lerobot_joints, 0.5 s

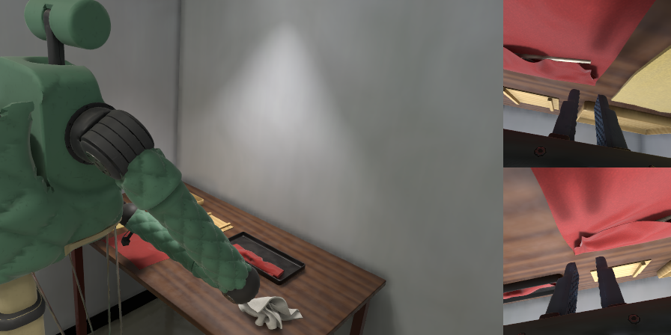R joints 34 21 -92 121 -10 -100 90, 461 95 73, 68 1 -73, -1 100 0, 22. L joints -32 16 0 134 4 -58 14, 459 310 72, 69 1 -73, -2 100 0, 20. Torso joints 856. Base. Camera -443 -1088 957, 71 60 -35, 67 -74 9
{"right_j1.pos": 34.3, "right_j2.pos": 21.4, "right_j3.pos": -92.5, "right_j4.pos": 121.3, "right_j5.pos": -9.8, "right_j6.pos": -99.6, "right_j7.pos": 90.0, "right_grip.pos": 20, "left_j1.pos": -32.4, "left_j2.pos": 16.1, "left_j3.pos": 0.5, "left_j4.pos": 134.4, "left_j5.pos": 4.2, "left_j6.pos": -58.2, "left_j7.pos": 14.0, "left_grip.pos": 18, "t1.pos": 855.7, "forward.pos": 0.0, "left.pos": 0.0, "turn_left.pos": 0.0}

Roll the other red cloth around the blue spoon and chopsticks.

{"right_j1.pos": 34.4, "right_j2.pos": 21.4, "right_j3.pos": -92.2, "right_j4.pos": 121.6, "right_j5.pos": -8.7, "right_j6.pos": -99.8, "right_j7.pos": 90.0, "right_grip.pos": 20, "left_j1.pos": -32.2, "left_j2.pos": 16.4, "left_j3.pos": 0.5, "left_j4.pos": 134.8, "left_j5.pos": 5.0, "left_j6.pos": -60.0, "left_j7.pos": 14.0, "left_grip.pos": 21, "t1.pos": 855.7, "forward.pos": 0.1, "left.pos": 0.0, "turn_left.pos": 0.0}
